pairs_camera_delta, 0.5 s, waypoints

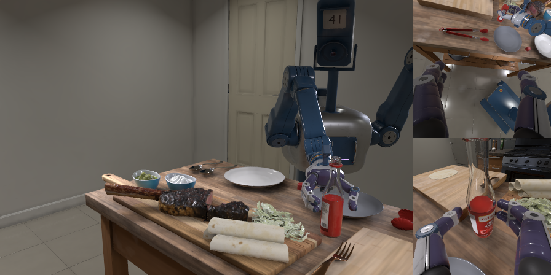R 285 151 779, -15 50 -85, -99 -3 15, 62, tips 0 -44 146, 12 35 147, -12 34 147. L 719 -67 945, -54 81 -22, -70 -28 65, 126, tips 0 75 145, 12 -74 147, -12 -74 147. Camera 384, 0 -98 -21

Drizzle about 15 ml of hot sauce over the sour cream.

R: position x=+0 y=+0 z=+0 grip=-17 thumb thumb_x=+0 thumb_y=+9 thumb_z=+0 index index_x=+0 index_y=-9 index_z=+0 middle middle_x=+0 middle_y=-9 middle_z=+0 | L: position x=+0 y=+0 z=+0 rotation rx=+0.0 ry=-0.1 rz=+0.0
